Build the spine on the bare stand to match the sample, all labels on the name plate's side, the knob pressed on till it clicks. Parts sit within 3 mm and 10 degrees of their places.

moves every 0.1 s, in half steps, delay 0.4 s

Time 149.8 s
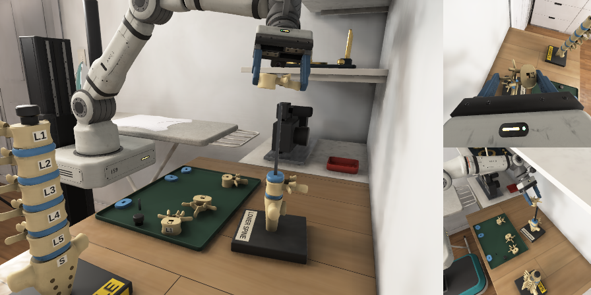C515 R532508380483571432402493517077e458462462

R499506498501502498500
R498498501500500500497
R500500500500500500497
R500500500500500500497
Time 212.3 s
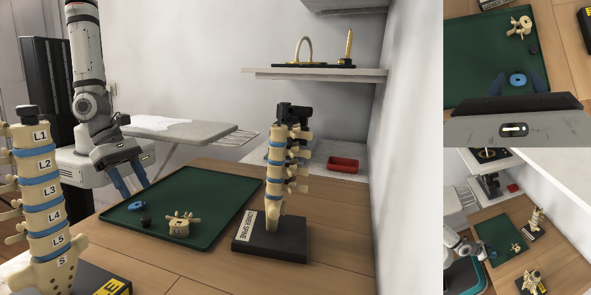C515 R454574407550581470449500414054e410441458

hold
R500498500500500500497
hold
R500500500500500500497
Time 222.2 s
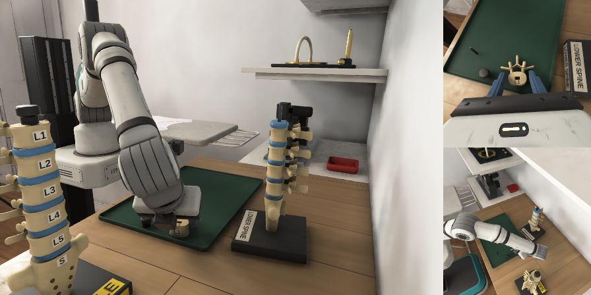C515 R482579382507575566600500491051e438489415

R498500501500500500497
R500500500500500500500
R500500500500500500497
hold
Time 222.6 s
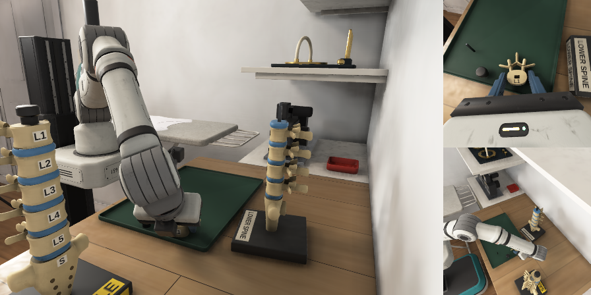C515 R482581382507575566600500491047e439491415

R500498500500500500497
hold
R500500500500500500497
R500500500500500500497
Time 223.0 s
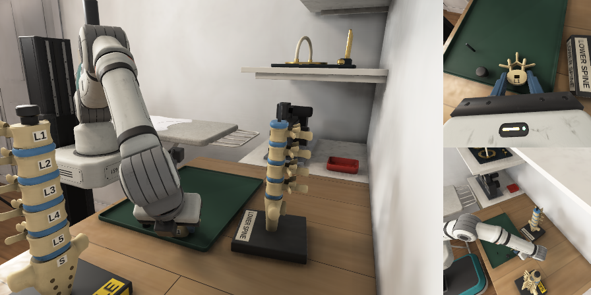C515 R482581382506575566600500491042e439491415

R500500500500500500497
R500500500500500500497
R498500501500500500497
R498496501500500500497
R500478500500500500497
R502454499500504500497
R508426498500520500497
R511408495500538500497
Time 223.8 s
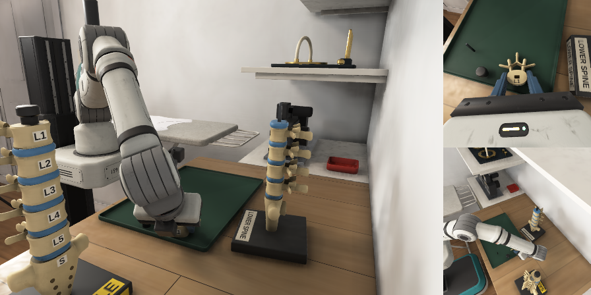C515 R482581382506575566600500491041e439491415

R519404488500554500497
R527412484500562500497
R529420479502564499497
R531424477502564499497
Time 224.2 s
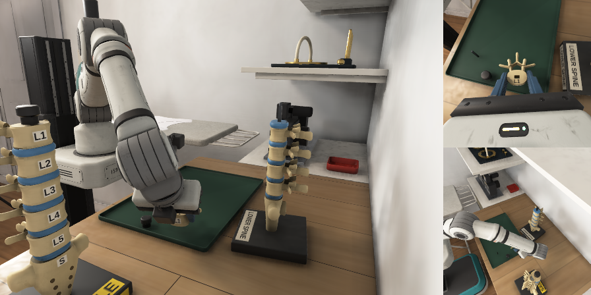C515 R483573382510575565599500485041e437486417

R533428476500564500500
R533430476500564500497
R533432476499564498497
R534434474499564498497
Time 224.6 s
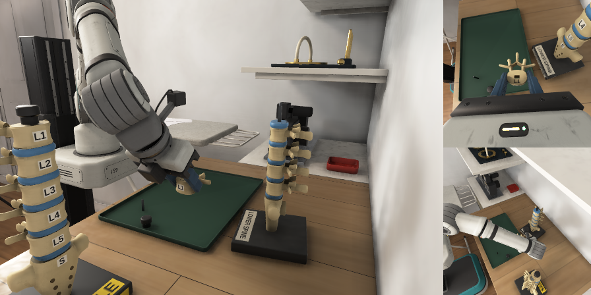C515 R489552378539575553580500440041e428469425

R538432474500564500497
R541430476500564500497
R543428477498562501500
R546428480498560501497
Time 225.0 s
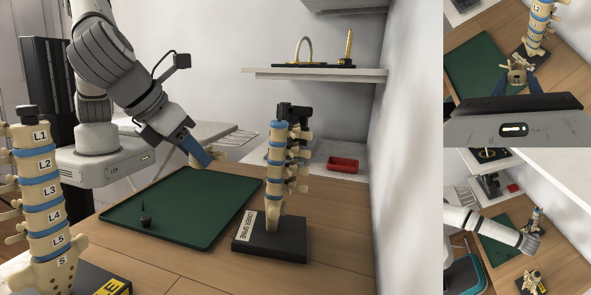C515 R495539374557575533549501413041e424460432

R555428490500548500497
R567430501499534498497
R579442521
R584454538500506500500
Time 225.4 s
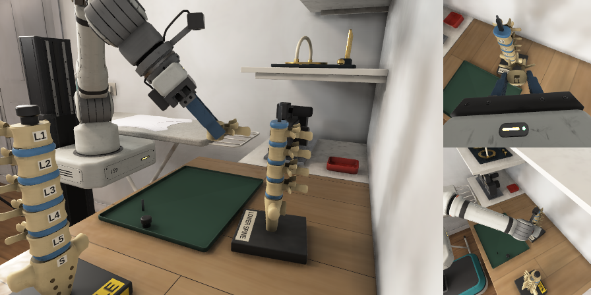C515 R503525368565576504505501400041e422451444

R578478548
R564498548
R539514534
R518520518
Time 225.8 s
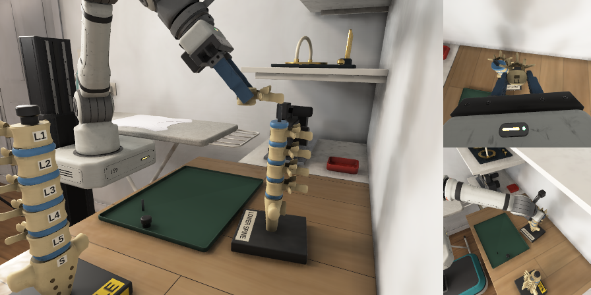C515 R520510370564576486479500402041e428449452

R506516507
hold
hold
hold
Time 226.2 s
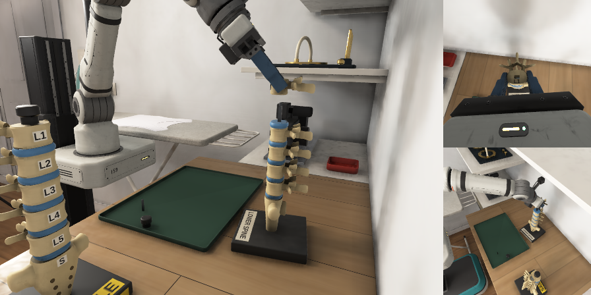C515 R531509378563576486478500402041e431449454

hold
hold
hold
R500502500500498500500
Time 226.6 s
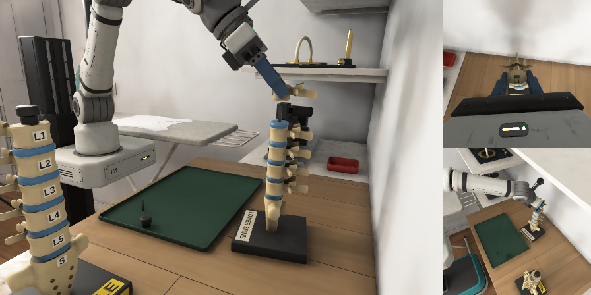C515 R531511379564576486478500402041e432449454

R500506500
R500508500
R498508501
R498508501
R500510500
R500510500
R500510500
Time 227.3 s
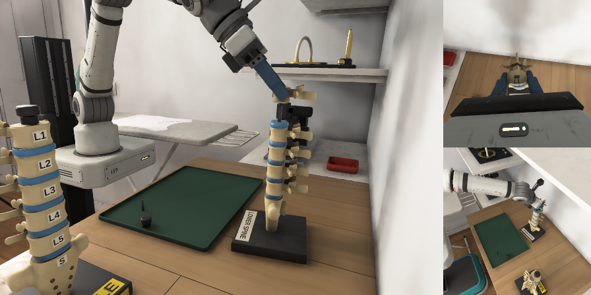C515 R531513379564576487479500402041e432449454

R500508500
R500506500
hold
hold
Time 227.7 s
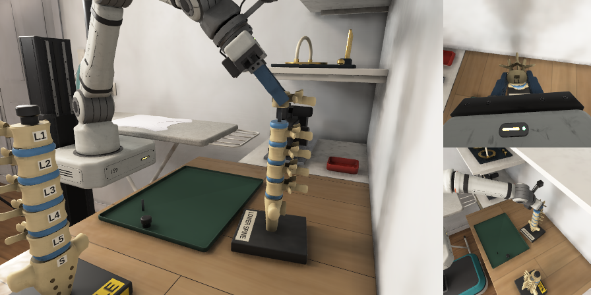C515 R531515379564576487479500402041e432450453

hold
hold
R500512500
R498526501
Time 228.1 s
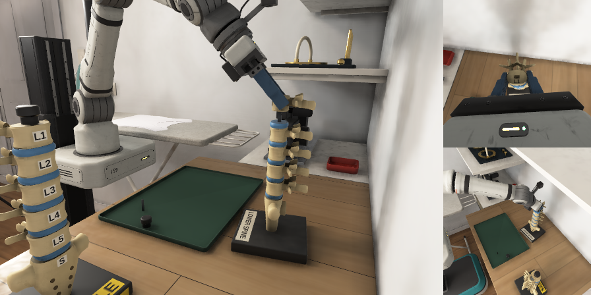C515 R531516379564576487479500402041e432450453

R500528500
R500518500500500500511
R500508500
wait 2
R498500501
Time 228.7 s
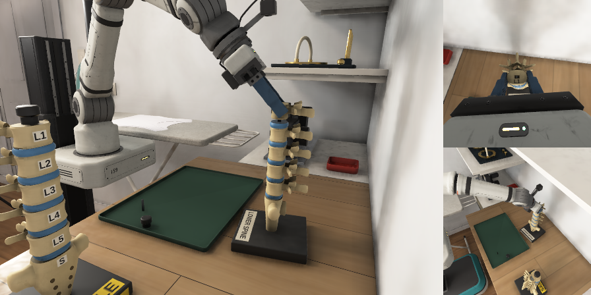C515 R531520379564576487479500402041e433450452

hold
hold
hold
R487484504
R473468506499500498482
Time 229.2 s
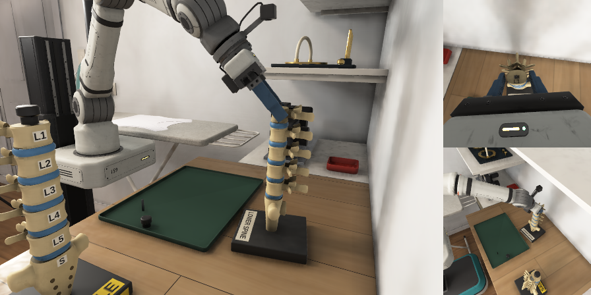C515 R531521379564576487479500402052e433451452

R457454510499504496500
R449458511502510493500
R434476511505522488500
R420504511508532485500
R409532510512544484500
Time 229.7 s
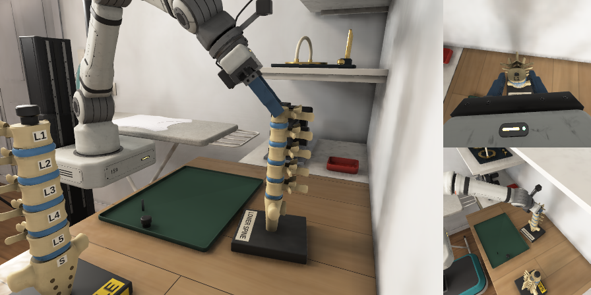C515 R529518379564576487479500402052e431449454

R404554507515554485500
R406570506515558487500
R410576505512560492500
R412580505510562499500
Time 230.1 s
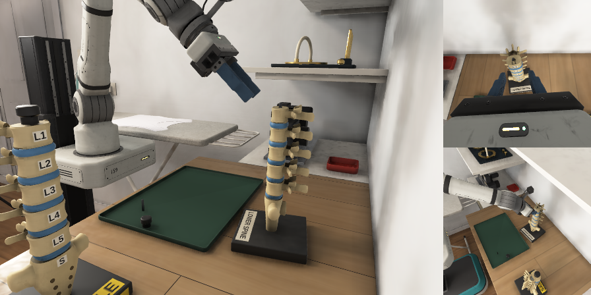C515 R513514382568570477462507408040e417440465

R416584506512562505500
R417592507511562509500
R418600505510560514500
R419606507509558518500
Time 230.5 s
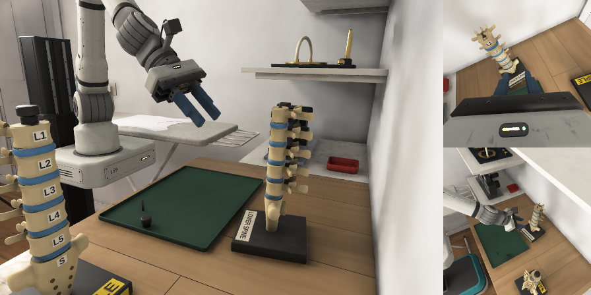C515 R495527383561568459432519429034e412437470

R423610508511554524500
R440604507512546526500
R459594508511536524500
R478566504506520515500
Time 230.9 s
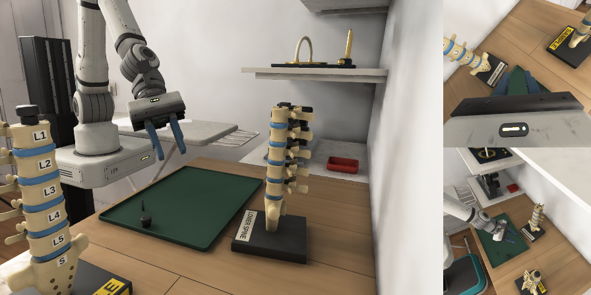C515 R477545384534574442407518468034e414438470

R494540502502508508500
R500516500
hold
hold
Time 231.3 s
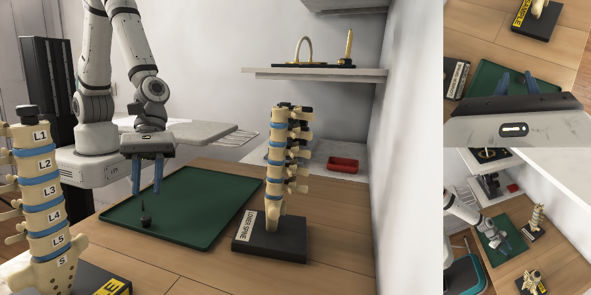C515 R463568386499582443400501503034e427445459

hold
R501510498
R501522498
R501532498
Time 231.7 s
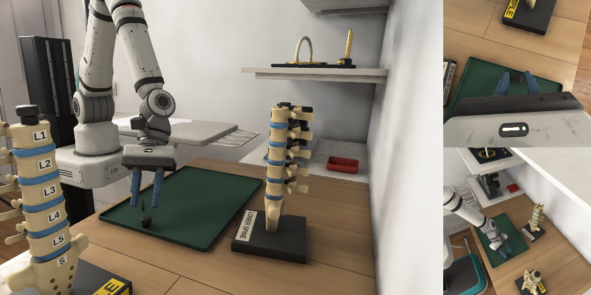C515 R463572386496582443400499505034e429446457

R500534500
R500528500
R499520502500500500466
R500510500
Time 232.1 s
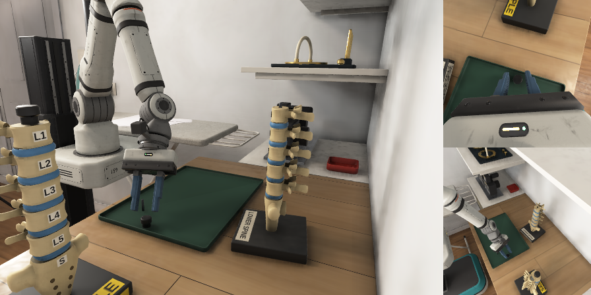C515 R463576385496582443400499505034e431448455

hold
R500500500
hold
hold
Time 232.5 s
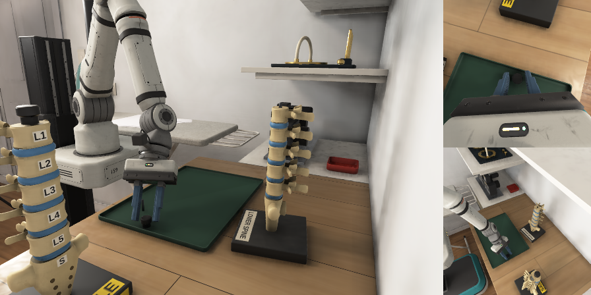C515 R463580386496582443400499505034e433451453

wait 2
R500482500
R500460500499500498500
R506432498498494492500
R516412497496484485500
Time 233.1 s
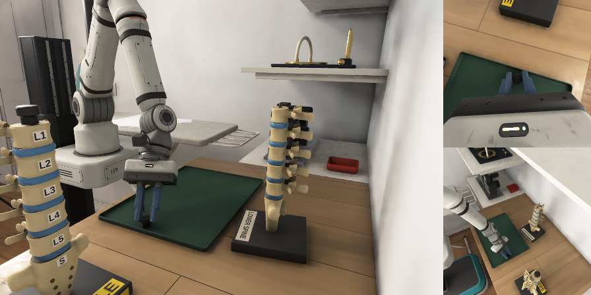C515 R463580386496582443400499505022e434451452

R538394495491472478500
R558384492490460472500
R572386491492452473500
R583390491493446477500
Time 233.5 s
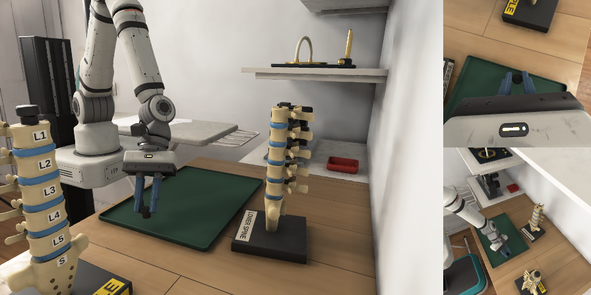C515 R463573385499582442400501503022e429447457

R591394490495442483500
R596398493494438487500
R598402492494436495500
R600408494492436502500
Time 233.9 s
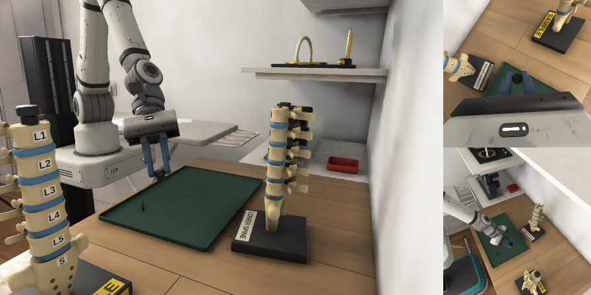C515 R474550384529576442405519477022e416438468

R600418492493438510500
R602424491490442517500
R605434488486448523500
R604446486484454523500
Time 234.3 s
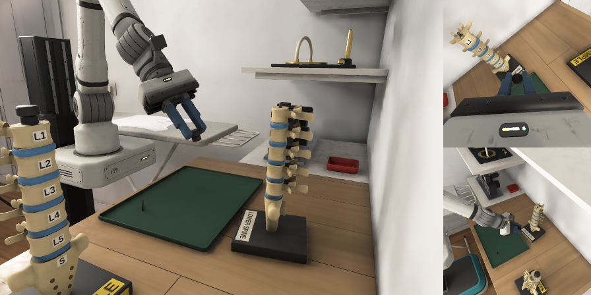C515 R494529383558570458426525438022e413437470

R590466488487466520500
R572486490490478515500
R544504494495488510500
R522514498497494505500
